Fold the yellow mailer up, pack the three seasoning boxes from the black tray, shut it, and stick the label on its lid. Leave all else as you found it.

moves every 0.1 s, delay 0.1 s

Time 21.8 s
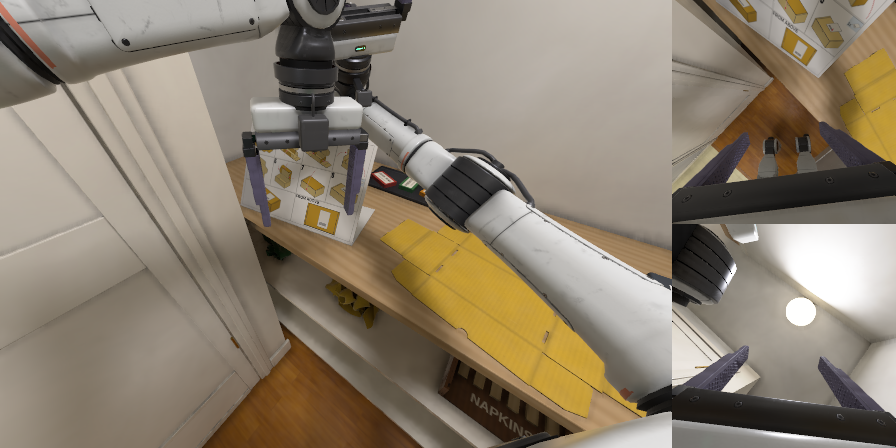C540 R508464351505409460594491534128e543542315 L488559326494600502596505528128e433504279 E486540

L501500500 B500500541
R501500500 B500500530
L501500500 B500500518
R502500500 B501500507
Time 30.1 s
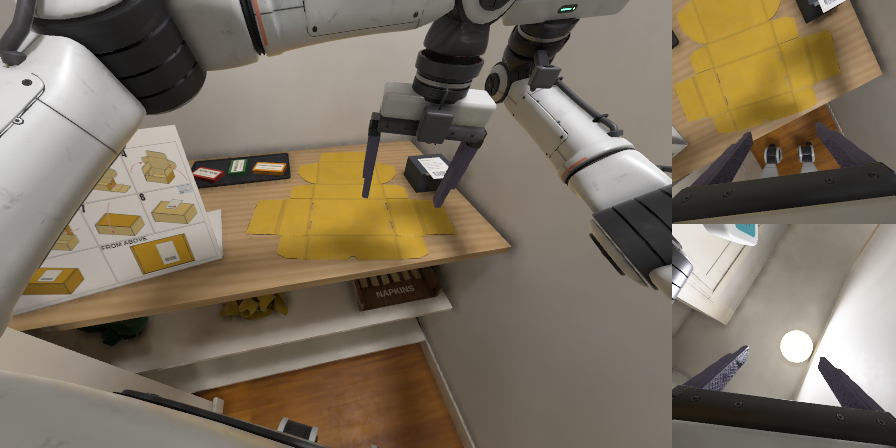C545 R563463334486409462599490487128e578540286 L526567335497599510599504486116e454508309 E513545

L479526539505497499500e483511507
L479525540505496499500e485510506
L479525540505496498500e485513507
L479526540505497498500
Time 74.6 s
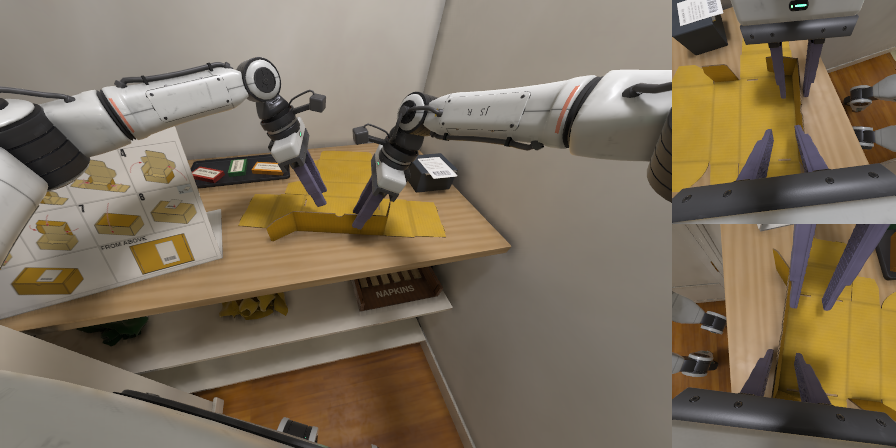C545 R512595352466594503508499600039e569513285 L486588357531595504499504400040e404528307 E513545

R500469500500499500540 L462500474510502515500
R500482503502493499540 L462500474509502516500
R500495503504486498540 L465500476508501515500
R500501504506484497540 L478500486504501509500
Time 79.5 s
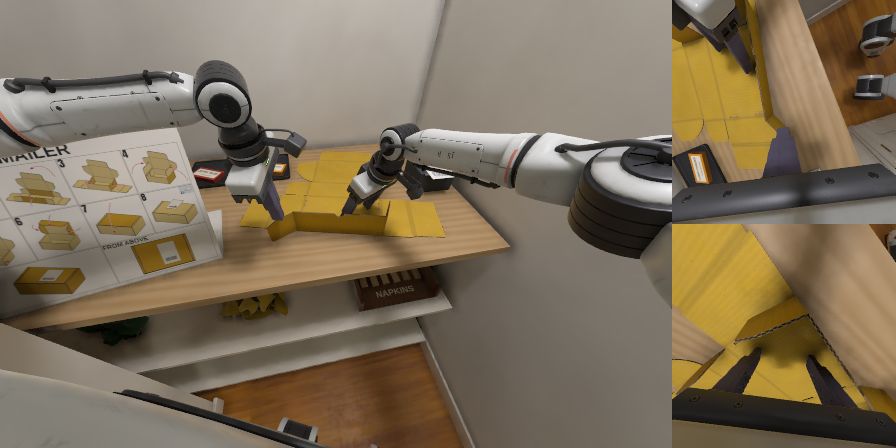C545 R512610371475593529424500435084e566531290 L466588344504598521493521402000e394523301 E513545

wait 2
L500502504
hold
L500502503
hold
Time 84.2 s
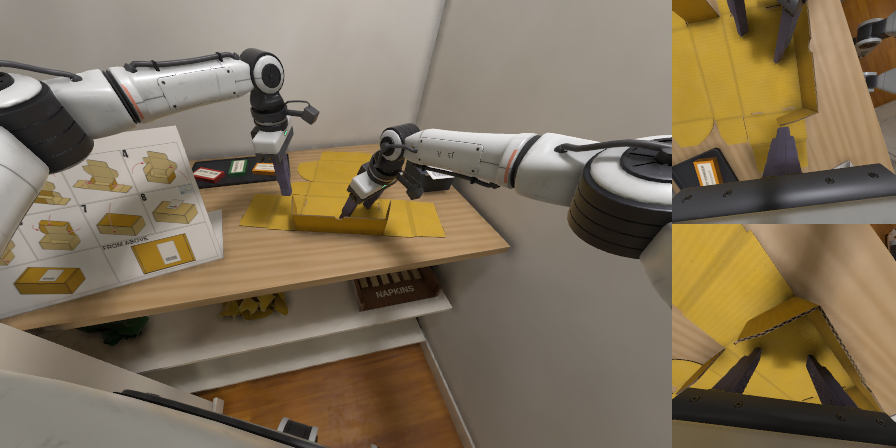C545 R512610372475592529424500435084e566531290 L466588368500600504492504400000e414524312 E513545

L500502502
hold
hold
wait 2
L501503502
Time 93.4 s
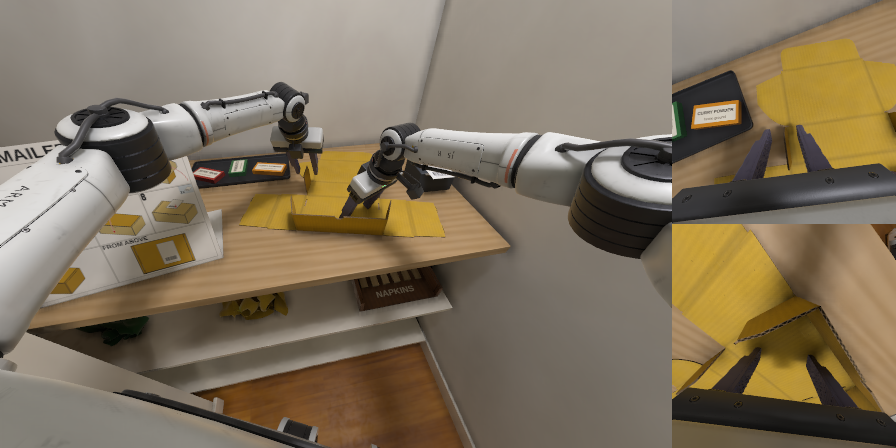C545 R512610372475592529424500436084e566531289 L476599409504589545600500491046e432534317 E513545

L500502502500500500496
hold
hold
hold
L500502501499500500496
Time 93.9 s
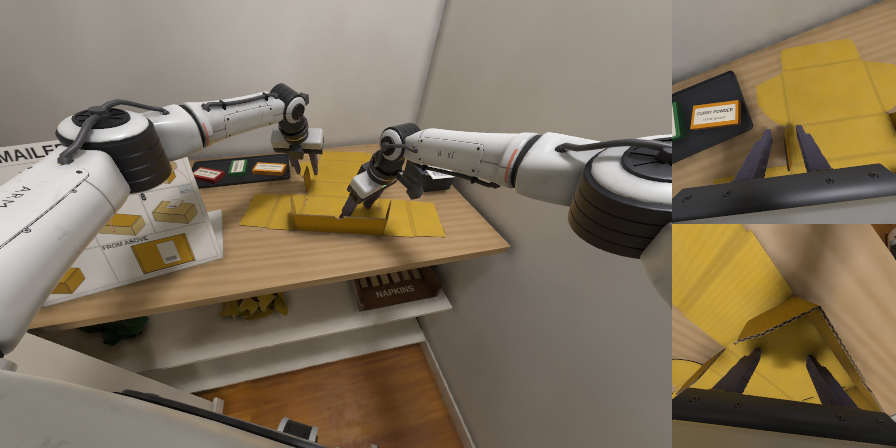C545 R512610372475592529424500436084e566531289 L476599410504589546600500491042e432534317 E513545

hold
L501502502500500500496
hold
L500502501500500500496
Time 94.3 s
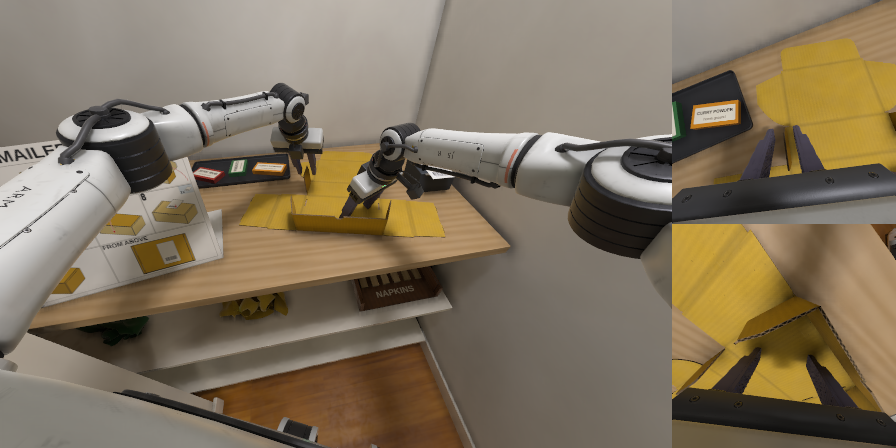C545 R512610372475592529424500436084e566531289 L476599410504589546600500491034e432534317 E513545

hold
L499502502499500500496
hold
L501503502500500500496
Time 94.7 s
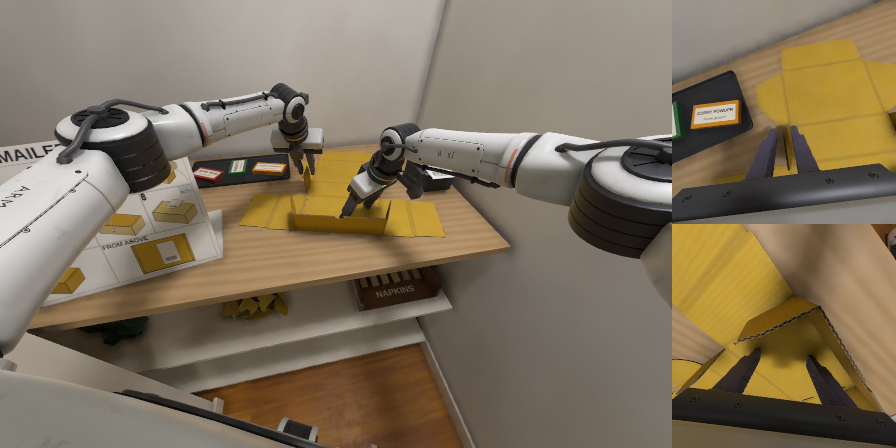C545 R512610372475592529424500436084e566531289 L475599410504589545600500491026e432534317 E513545

hold
L500502501500500500496
hold
L500502502500500500496
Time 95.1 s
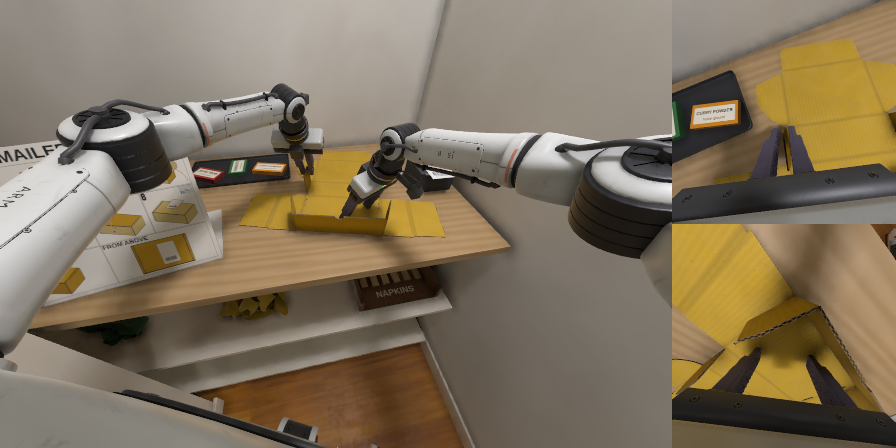C545 R512610372475592529424500435084e566531289 L476599409504589546600500491018e432534317 E513545

hold
L500502502499500500496
hold
L500502501500500500497
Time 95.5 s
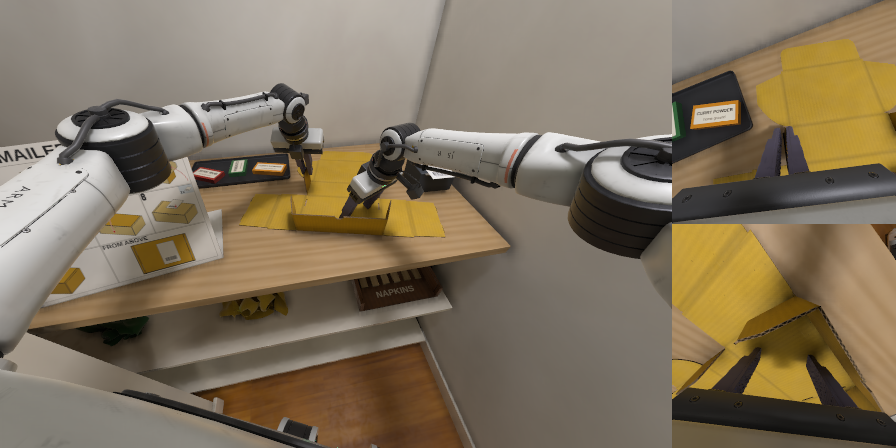C545 R512610372475592529424500435084e566531289 L476599410504589545600500491010e432534317 E513545

hold
L499503502499500500497
hold
L498503502
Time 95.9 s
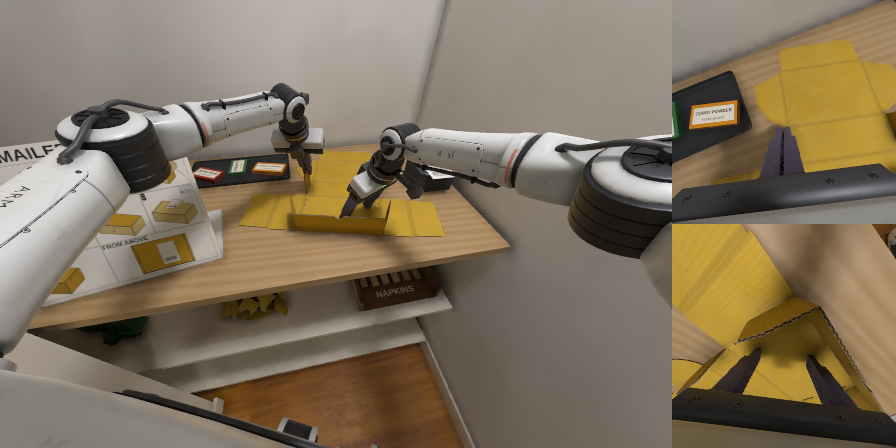C545 R512610372475592529424500435084e566531290 L476599410505589546600499492002e432534317 E513545

hold
hold
L499496492501500501506
L500489482502500501500
L501487475501501500500e472483493
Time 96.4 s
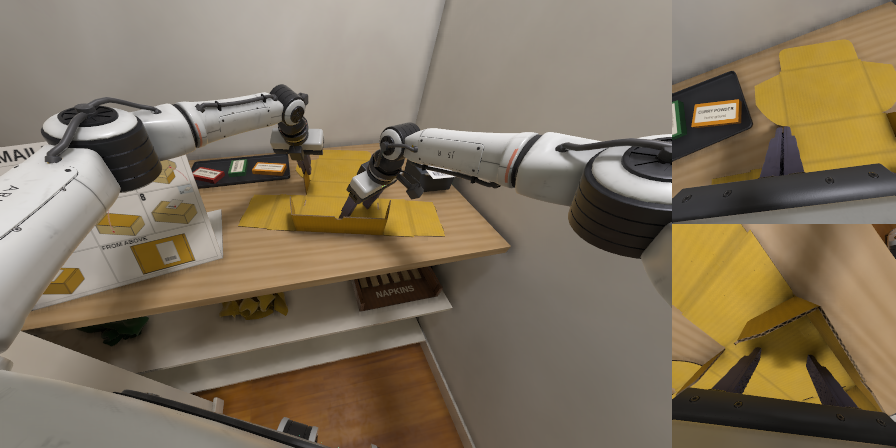C545 R512610371475593529424500435083e566531289 L476597406503587550600500493003e426532315 E513545

L501490472500502500506
L500495470500502499500
L501501469500501499500
L501507469500502499500
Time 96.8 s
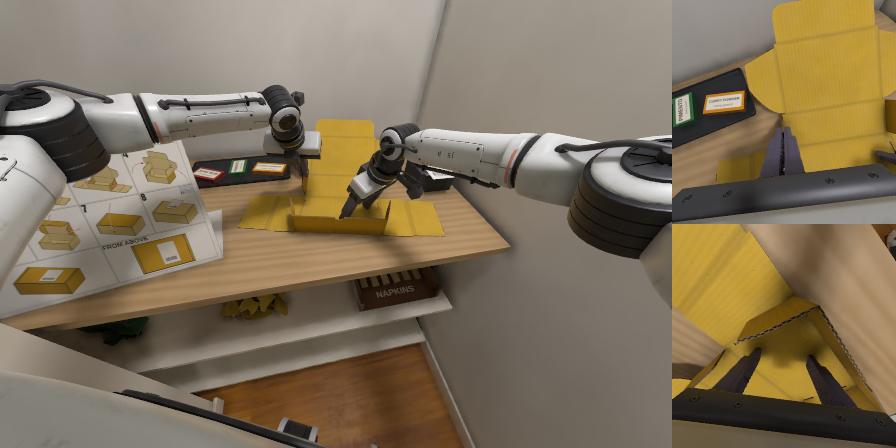C545 R512610371475592529424500434083e566531289 L475593395504584555600500493003e414528312 E513545

L501513470499502500500
L501519472499502500500
L501524475e490503496
L500526482494501501500
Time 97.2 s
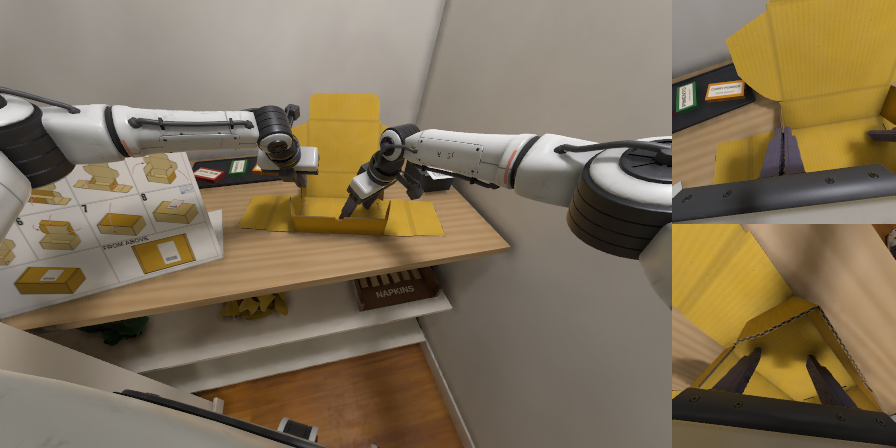C545 R512610372475592529424500434083e566531290 L474597385504581558600500493003e407528310 E513545

L501525491491501501500
R501513501499501499500 L502527500490502501500
L502530507491502500500
R501513500 L502530511493501500500
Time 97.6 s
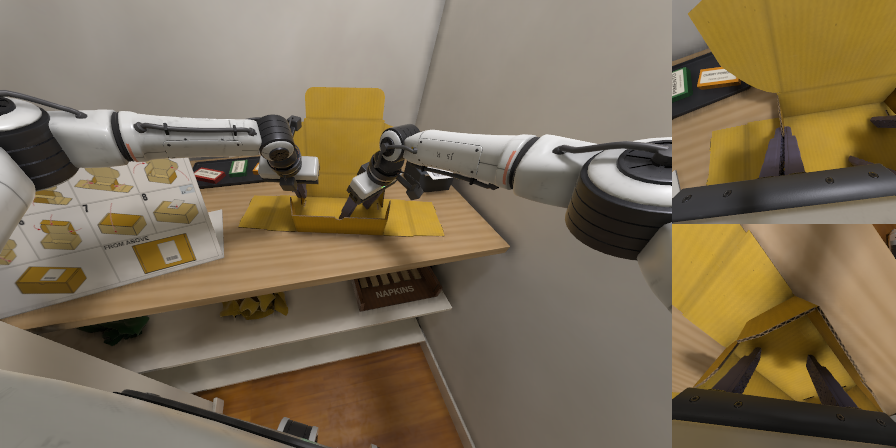C545 R512610372475592529424500435084e566532290 L474603383503586551600500493003e409530311 E513545

L502530512494501500500
L502529509496501500500
L500527507497501500500
L500520504
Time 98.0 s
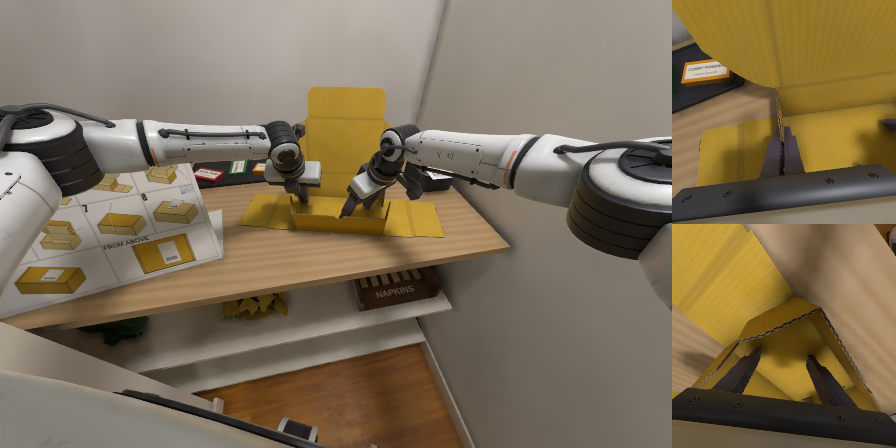C545 R512610372475592530424500436084e566531290 L475609386503588547600500492003e413533313 E513545

hold
hold
R500496499 L500513502498500500490
R500479499
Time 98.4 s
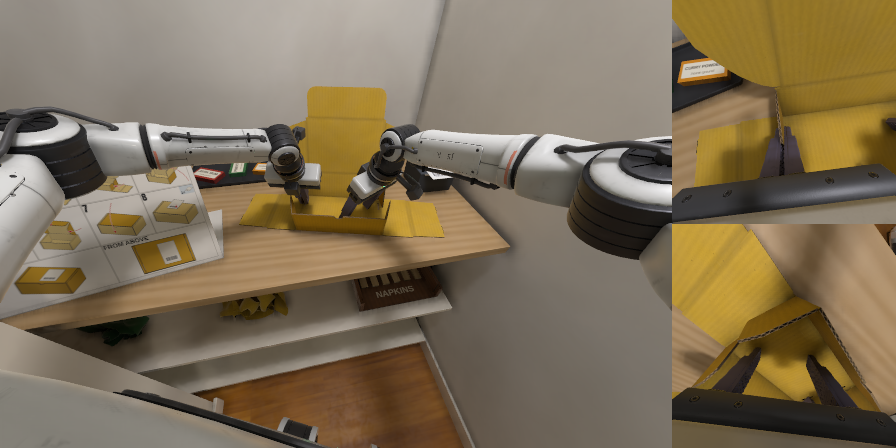C545 R512609371475593529424500435084e566531289 L475610386504588547600500492003e413533312 E513545

R500463502
R500460501
R500462501
R500465502
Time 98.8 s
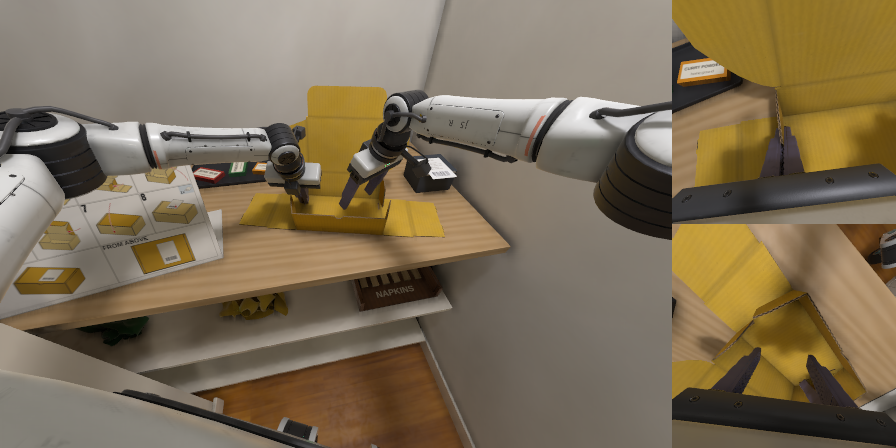C545 R512592371476593529424500435084e567522288 L475610386504588547600500491002e413533312 E513545

R500479502
L500513501498500500500
hold
hold
hold
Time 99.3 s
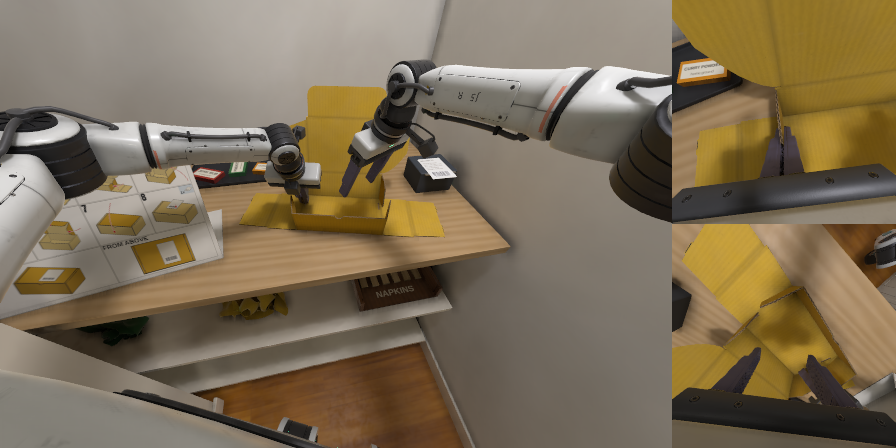C545 R512586371476593529424500435084e566519288 L475610386504588547600500491002e413534312 E513545

hold
R501503502
R501504503
R501504504
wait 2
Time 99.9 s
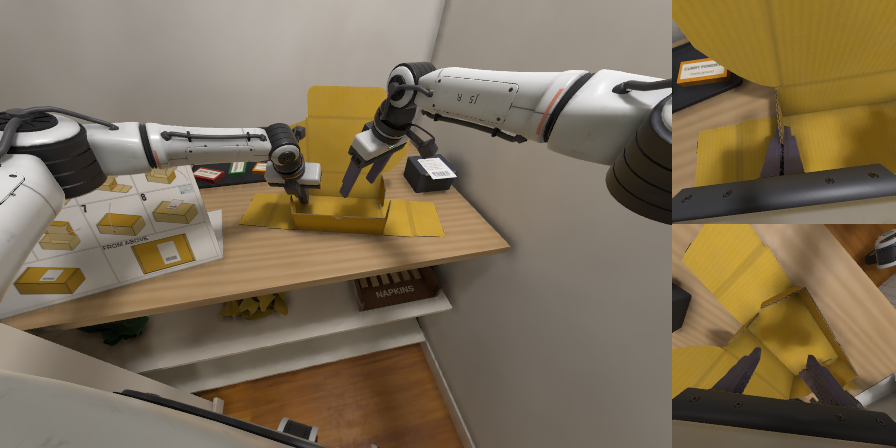C545 R512587372476593529424500435084e566520288 L475610386504588547600500491002e413534312 E513545

R502496502501493496460
R505492502502487493500
R505491502502485492500
R505492502502485492500
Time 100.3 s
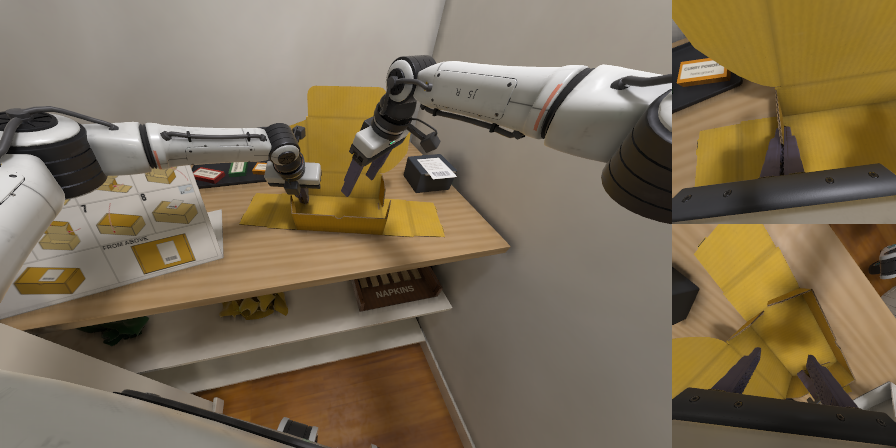C545 R514584372479594528433507426084e564519288 L475610386504588547600500491002e413534312 E513545

R505493502502485492500
R505494502503485492500
R505495503503485492500
R506495503502485492500
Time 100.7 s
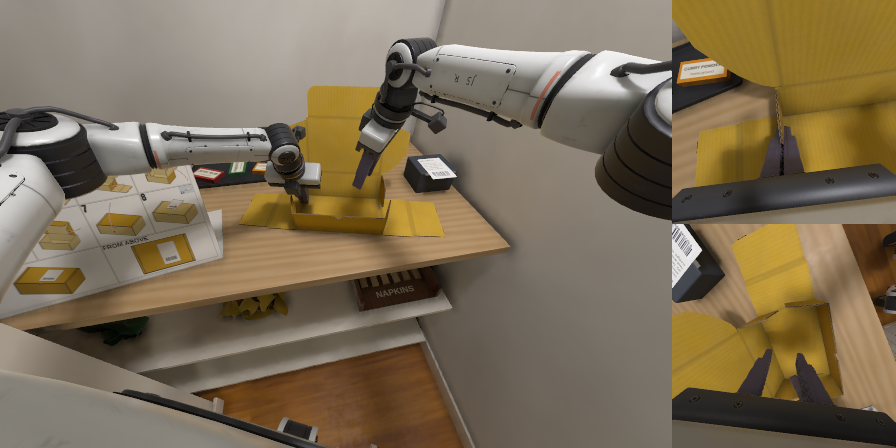C545 R516580372484595528454518413044e562517288 L475610386504588547600500491002e413534312 E513545

R506496502502485492500
R505497502502485491500
R505498503502485491500
R505498503502485492500
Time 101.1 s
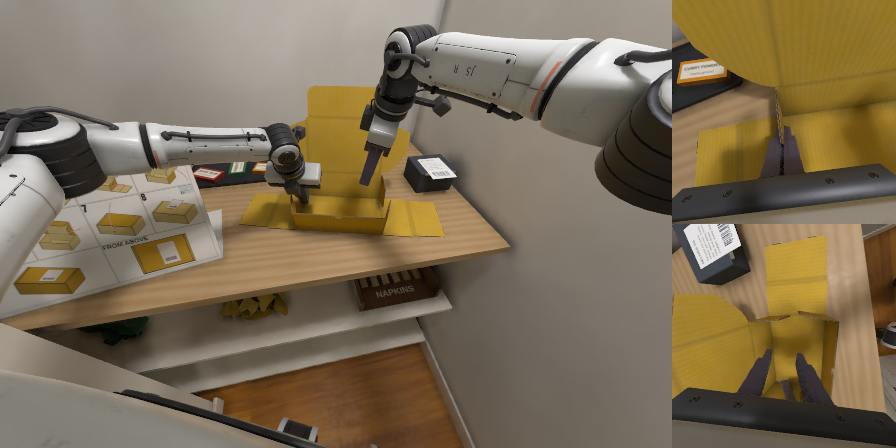C545 R518578372490595528478525406044e560516287 L475610386504588547600500491002e413534312 E513545

R506499503502485492500
R506499503502485492500
R505499503502485492500
R506500503502485492500e500494498
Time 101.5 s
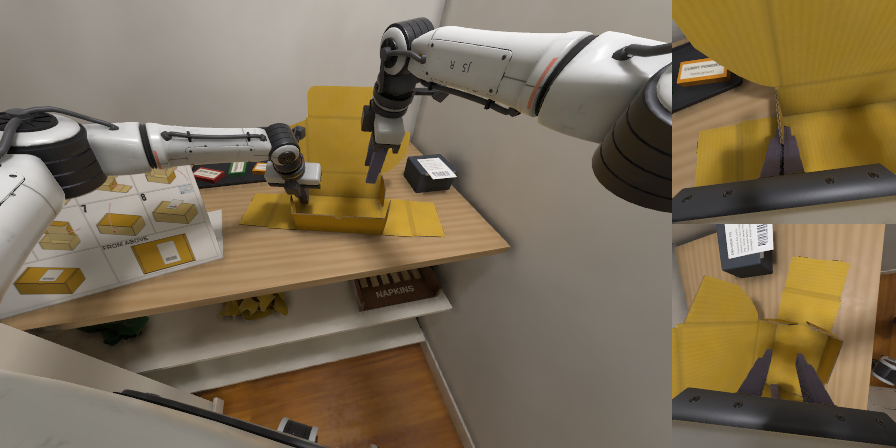C545 R521577373495595530504530405044e560515287 L475610386504588547600500491002e413534312 E513545

R505501503502485492500
R505501503503485492500
R506501503503485492500
R506502503502485492500
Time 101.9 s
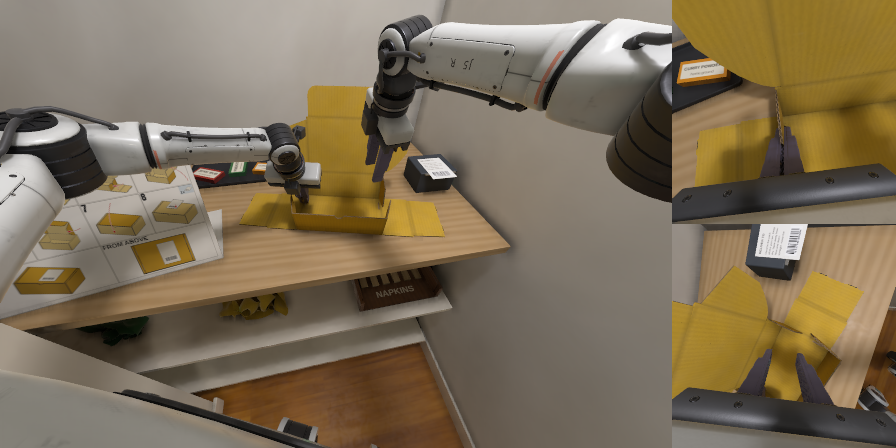C545 R523576373499594533530532410044e562513286 L475610386504588547600500491002e413534312 E513545

R504503503502485492500
R505503503502485492500
R505504503502485492500
R505504503502485492500
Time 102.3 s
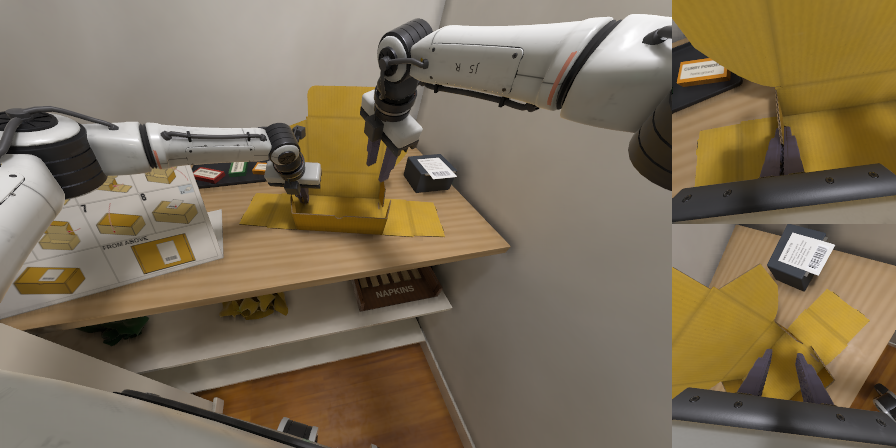C545 R525576374503593537554530421044e564512286 L475610386504588547600500491002e413534312 E513545

R504505503502485492500
R504505504502485492500
R505506504502485492500
R505506503502485492500
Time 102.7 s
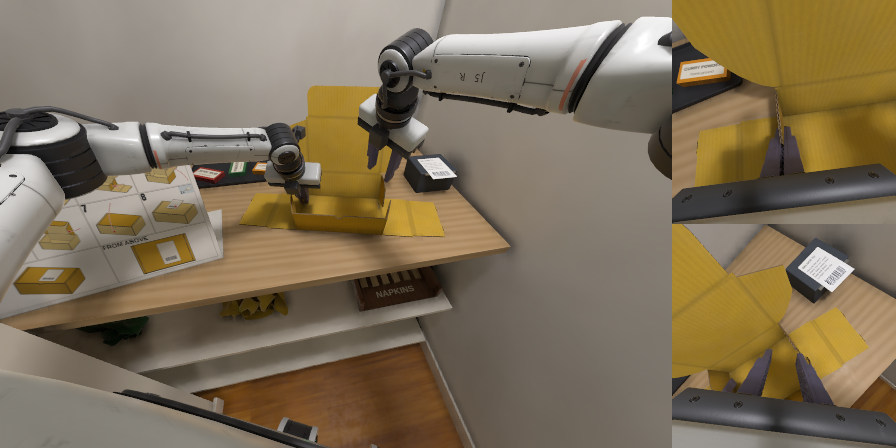C545 R527578374505591541575524438044e567511285 L475610386504588547600500491002e413534312 E513545

R505507503502485492500
R504507503502485492500
R504508503502485492500
R504509503502485492500
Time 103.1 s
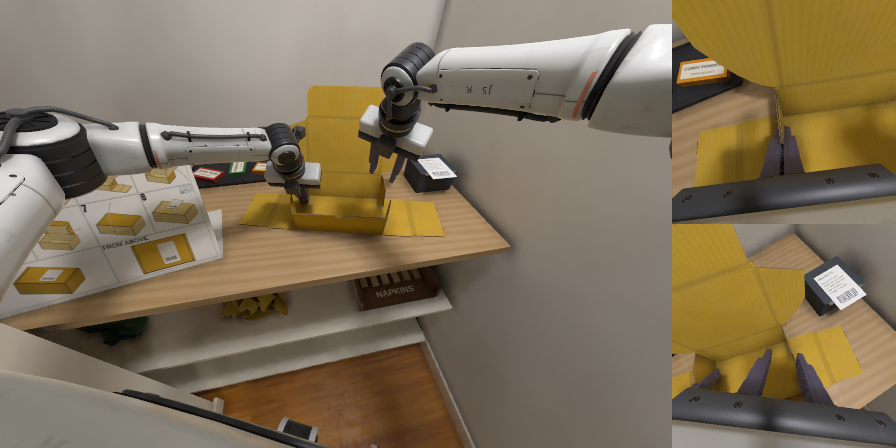C545 R529580375506589546589516458044e570511285 L475610386504588547600500491002e413534312 E513545

R504510503502485492500
R504511504503485492500
R505512504502485492500
R504514504502486493500
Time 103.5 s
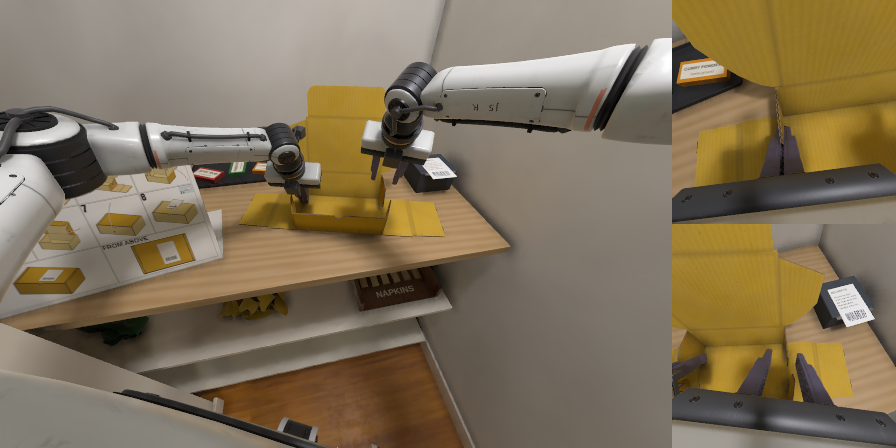C545 R531584376506586551598505481044e574512284 L475610386504588547600500491002e413534312 E513545

R502522508501492496500
R501530512
R500533514
R500530514
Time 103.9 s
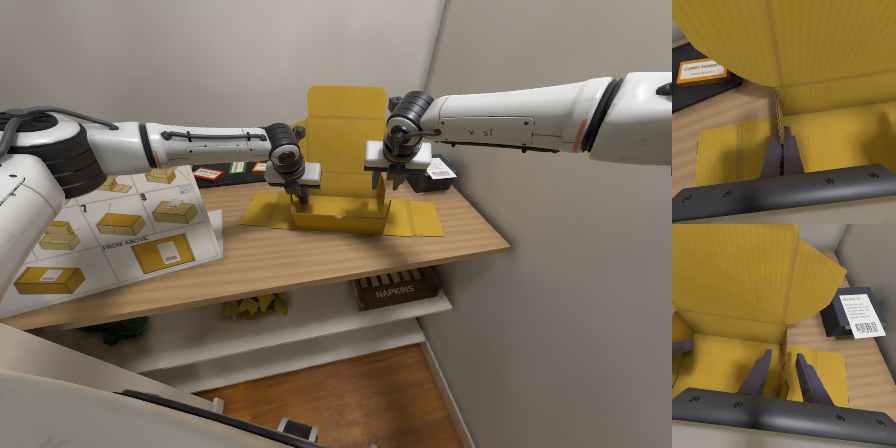C545 R532594379505585553600500491044e572520287 L475610386504588547600500491002e413533312 E513545

R501519509
R500507504
hold
R500501501500499500460
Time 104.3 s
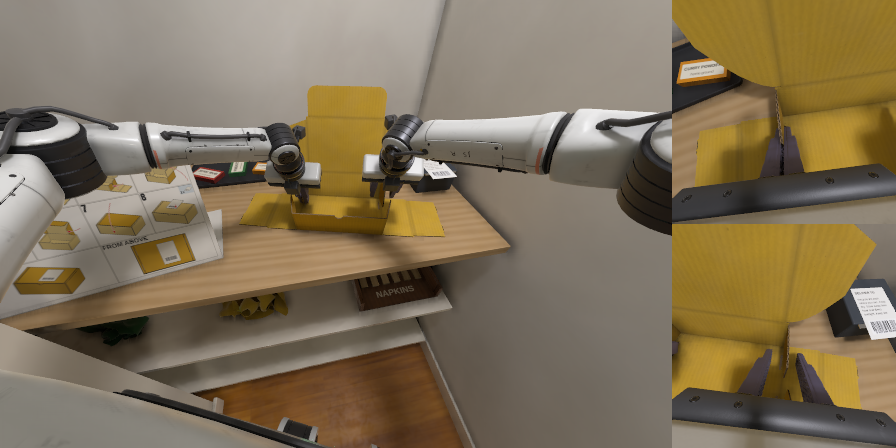C545 R532600382505585553600500491044e571523288 L475610386504588547600500491002e413534312 E513545

R500502502500499500460
R500502502500500500460
hold
R500501502500500500460
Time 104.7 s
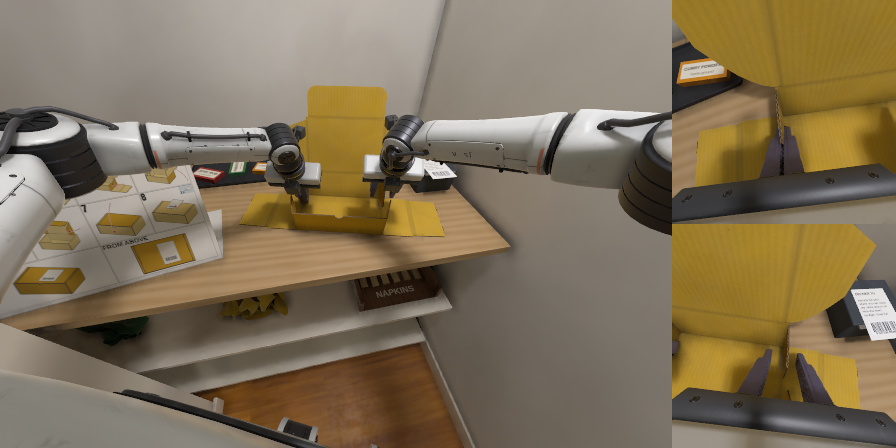C545 R532600382505584553600500491031e571523288 L475610386504588547600500491002e413534312 E513545

R500501502500500500480
hold
hold
hold
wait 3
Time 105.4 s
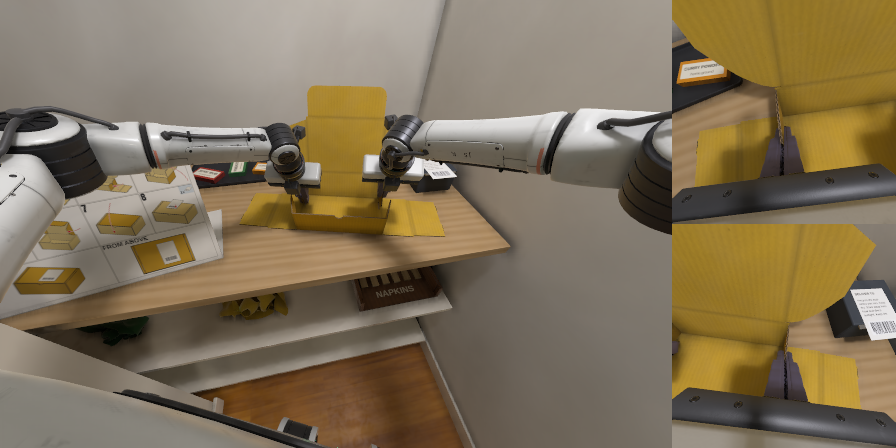C545 R532600382505584553600500491002e571523288 L475610386504588547600500492002e413534312 E513545

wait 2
R499503501
R499507500e498498500
R498511498
R498511498
hold
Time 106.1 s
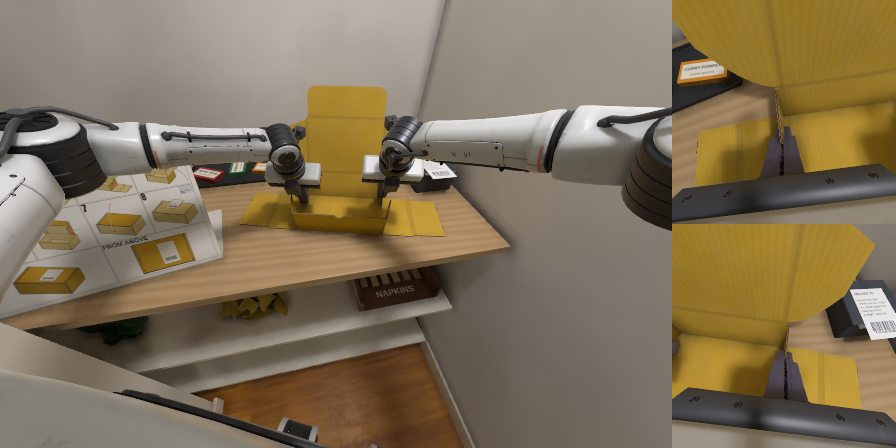C545 R532600382505584554600500491002e570522288 L475610387504588547600500492002e413534313 E513545

hold
L500510501498500500511
L500507501
L500504501
L500500502497500500500e504494501
L498489503491500501500e510492503
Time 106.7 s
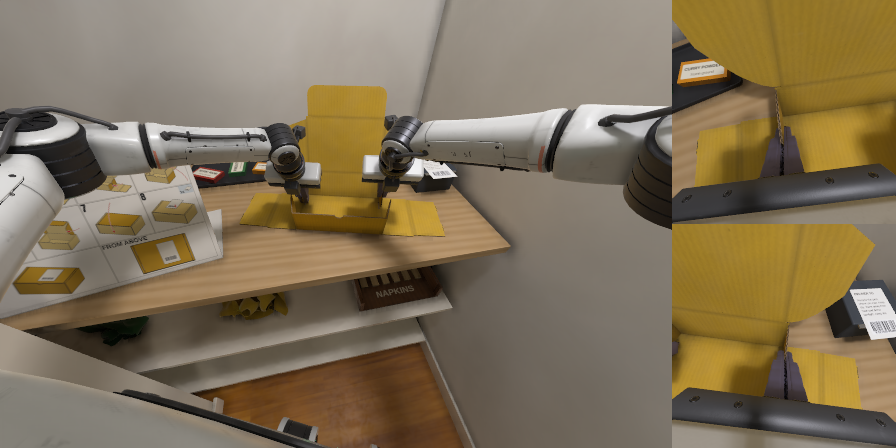C545 R532600382505583555600500490002e570521287 L475609386504589546600500492013e413532312 E513545

R499511498 L499478505487500501540e516490504
L500484503490501500540
L501495502497501500540
L500501501500500501523
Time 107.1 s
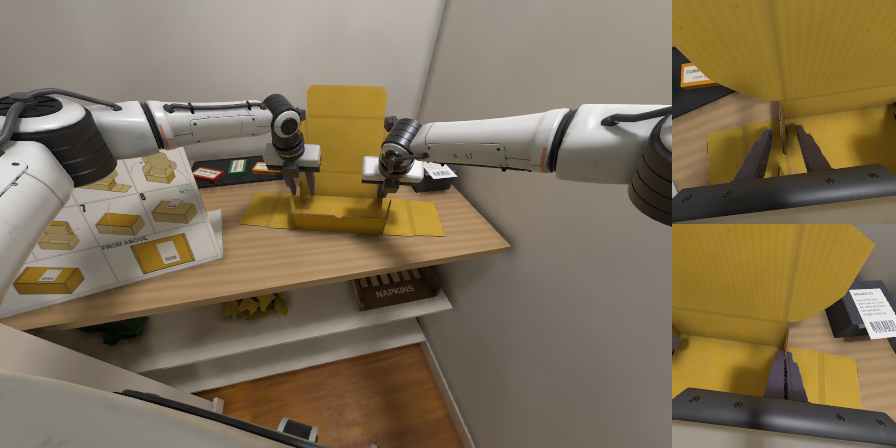C545 R532600382505583555600500491002e571521287 L474602387504594534600499491064e418530314 E513545

hold
hold
L499502500501500500500
L498501494507499499500
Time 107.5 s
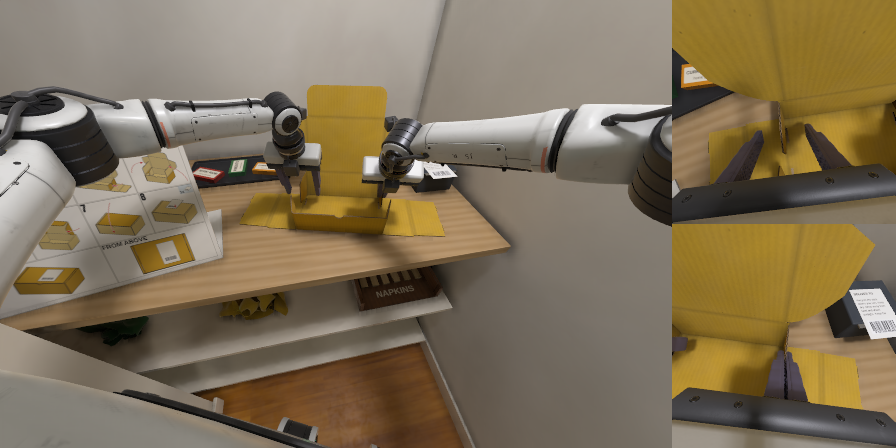C545 R532600382505583555600500491002e571521287 L475603387503594535600500491076e418530313 E513545

L497500487513499499500
L498500483516500499500
L500501483516501498500
L500501490509501498500
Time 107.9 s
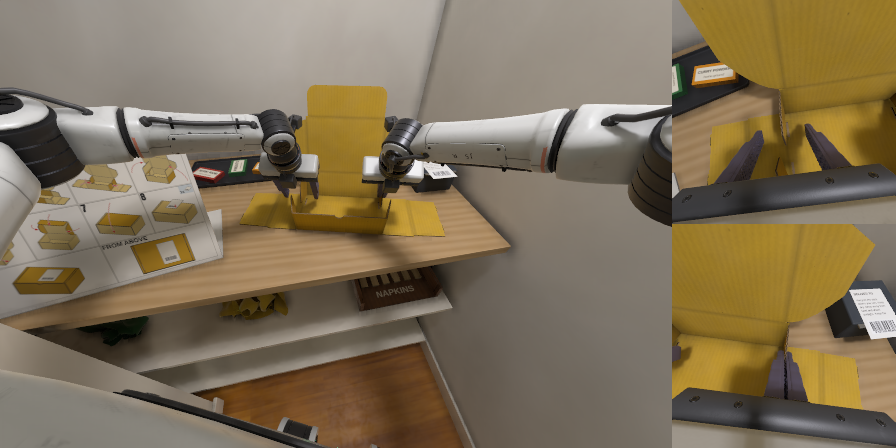C545 R532600382505583555600500491002e571521287 L474602381504585553600501491076e406529309 E513545

L500502497502500499500
hold
hold
hold
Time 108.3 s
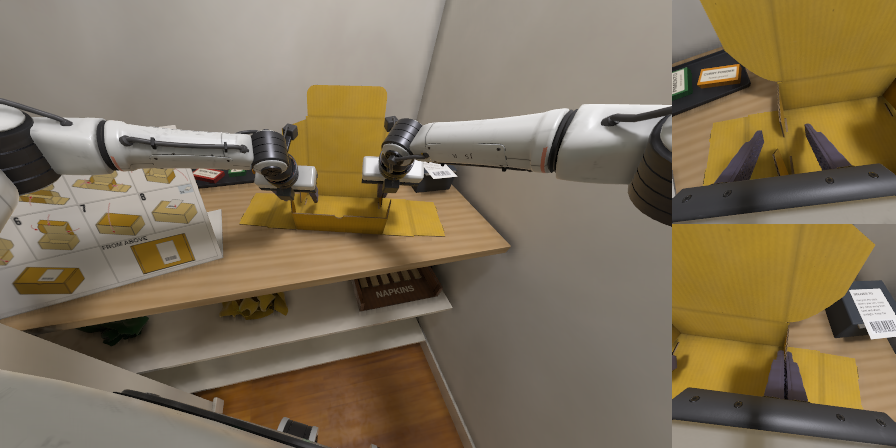C545 R532600382505583555600500491002e571521287 L474602379505582557600500491076e405529308 E513545

hold
L500500501
hold
hold
hold
L500501501500500500496
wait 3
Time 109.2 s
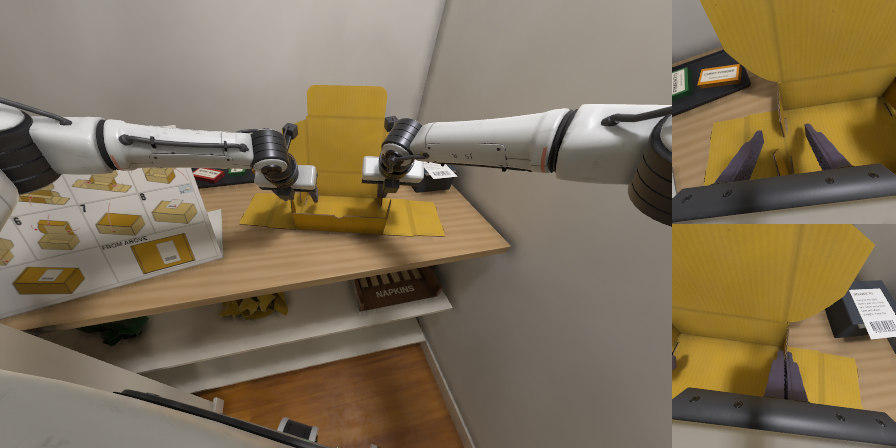C545 R532600382505583555600500491002e571521287 L474602379505582557600500491076e404529308 E513545

hold
L500502501500500500496
hold
L500502501499500500496
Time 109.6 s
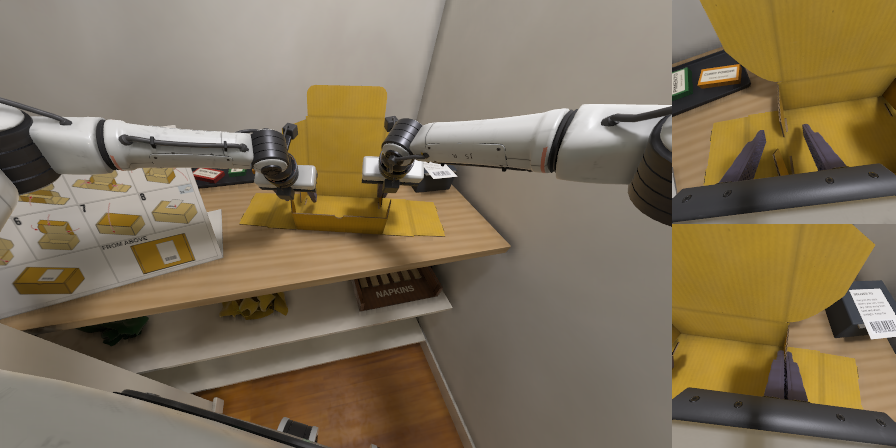C545 R532600382505583555600500491002e571521287 L474602379505582558600500491068e404529308 E513545

hold
L501501501500500500496
hold
L500501501500500500496
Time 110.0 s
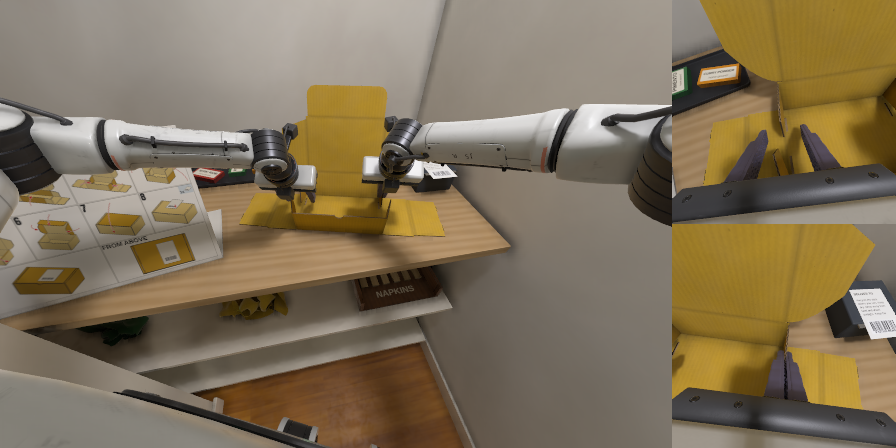C545 R532600382505583555600500491002e571521287 L474602379505582557600500491060e405529308 E513545

hold
L500501501500500500496
hold
L500501501500500500496
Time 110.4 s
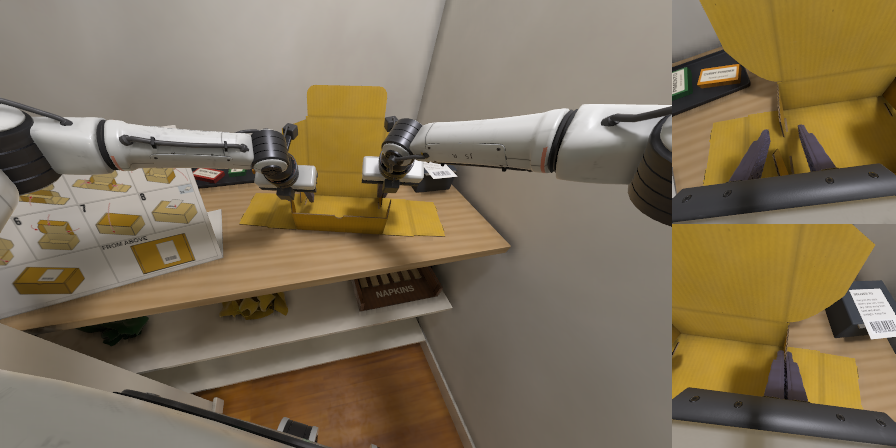C545 R532600382505583555600500491002e571521287 L474602379505582557600500491052e404529308 E513545

hold
L500501501499500500496
hold
L500501501500500500496
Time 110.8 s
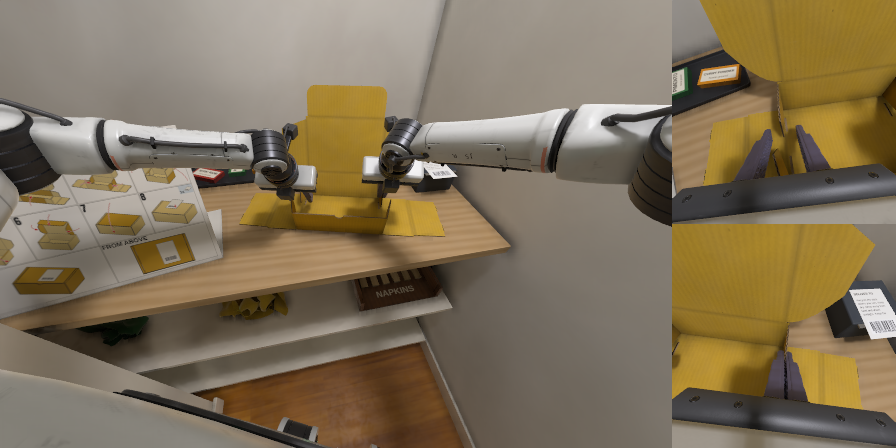C545 R532600382505583555600500491002e571521287 L474602379505582557600500491044e405529308 E513545

hold
L500502501500500500496
hold
L500501501500500500496
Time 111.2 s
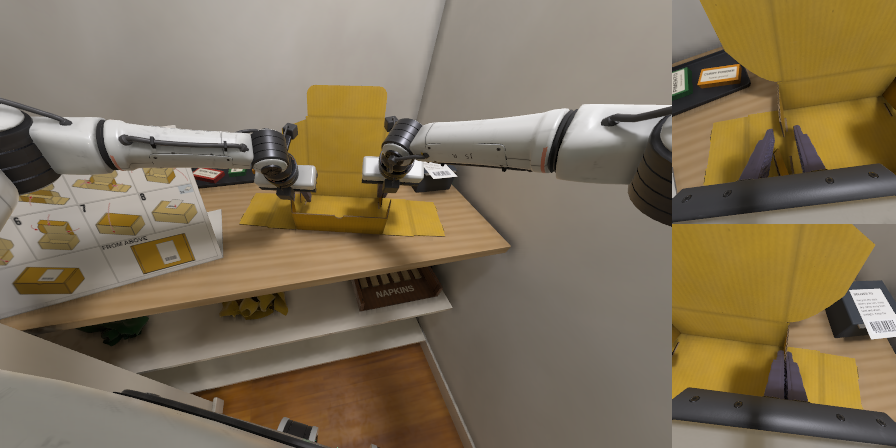C545 R532600382505583555600500491002e571521287 L474602379505582557600500491036e404529308 E513545

hold
L500501501500500500496
hold
L500502501499500500496
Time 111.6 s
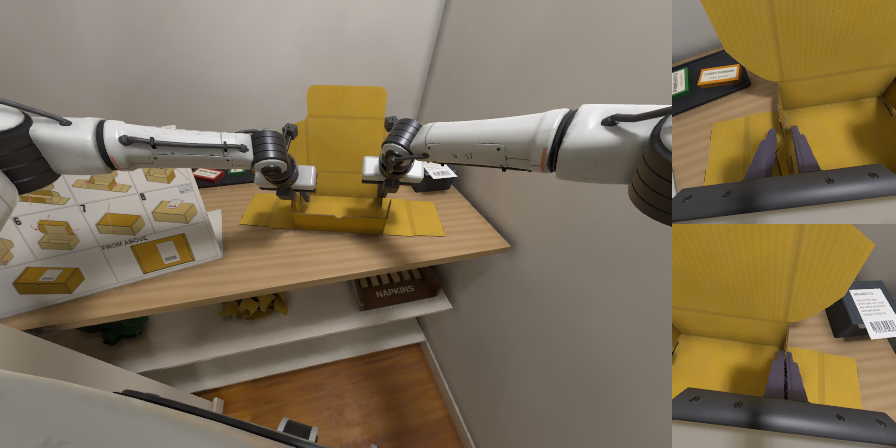C545 R532600382505583555600500491002e571521287 L474602379505582558600500491028e404529308 E513545

hold
L501501501500500500496
hold
L500501501500500500496
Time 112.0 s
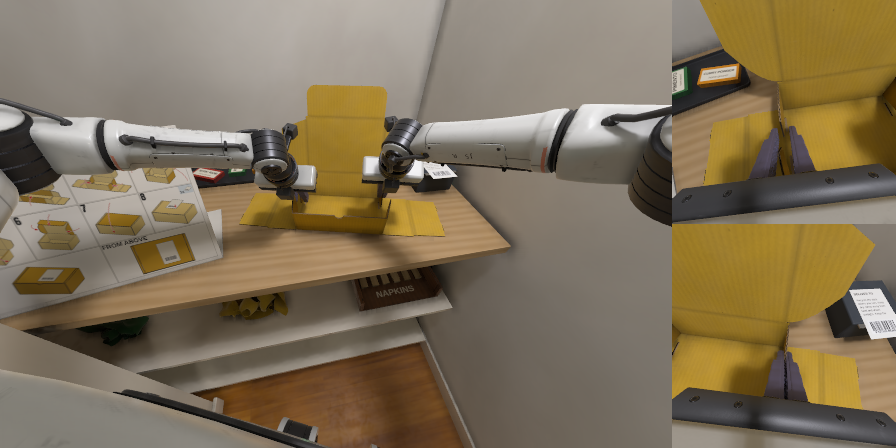C545 R532600382505583555600500491002e571521287 L474602379505582557600500491020e405529308 E513545

hold
L500501501500500500496
hold
L500501501500500500497
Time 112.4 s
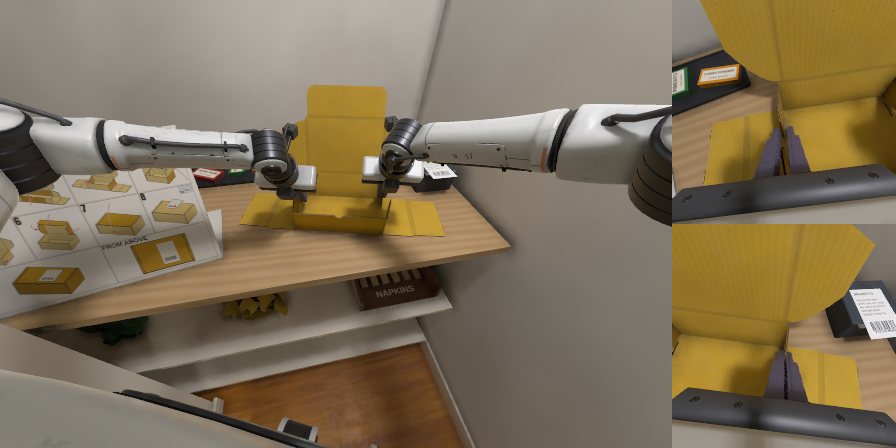C545 R532600382505583555600500491002e571521287 L474602379505582558600500491012e404529308 E513545

hold
L500501501499500500497
hold
L500501502500500500497
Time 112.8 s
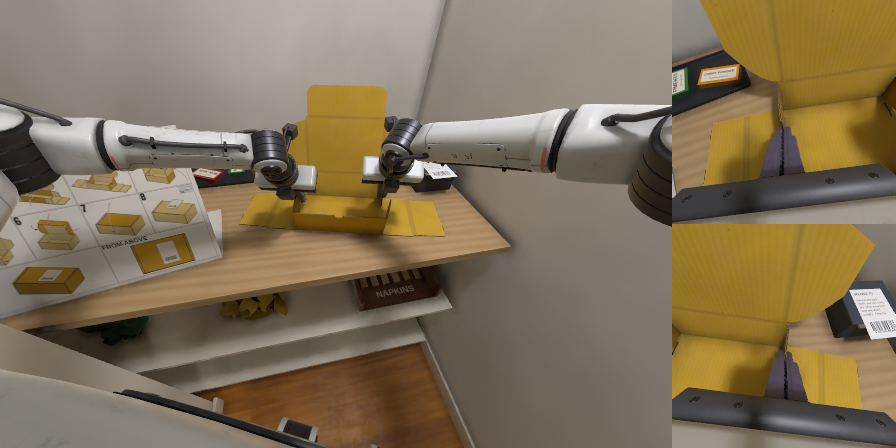C545 R532600382505583555600500491002e571521287 L474602379505582557600500491003e404529308 E513545

hold
hold
L500501501500500500506
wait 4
L500508502
